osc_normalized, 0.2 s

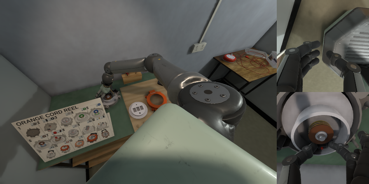R 667 -233 845, 29 14 -94, -8 99 13, 25, tips 0 -22 145, 23 82 143, 0 21 147, -23 82 143. L 121 284 435, 1 -1 -100, 1 -100 1, 13, tips 0 17 145, 23 -15 147, 0 -15 147, -23 -15 147. Base. Head -46 52. Camera 107 -54 1538, 43 -44 -79, -72 -70 0

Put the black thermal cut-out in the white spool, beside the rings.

[0.001, 0.001, 0.053, 0.000, 0.000, 0.000, 0.57, 0.000, 0.000, 0.000, 0.000, 0.000, 0.000, 0.000, 0.000, 0.000, 0.000, 0.000, 0.000, 0.000, 0.000, 0.000, 0.000, 0.000, 0.000, 0.78, 0.000, 0.000, 0.000, 0.000, 0.000, 0.000, 0.000, 0.000, 0.000, 0.000, 0.000, 0.000, 0.000, 0.000, 0.000, 0.000, 0.000]
